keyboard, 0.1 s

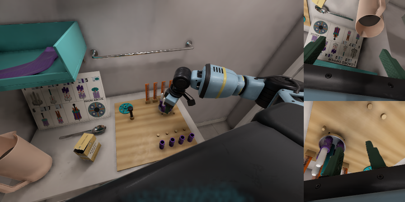R 93 479 421, -14 99 10, -53 1 -84, 46. L -449 211 107, -16 91 39, -93 0 -37, 110. Base. Camera 642, 0 71 70, 100 0 0

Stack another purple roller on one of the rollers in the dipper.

R> a6 f6 s22 l1
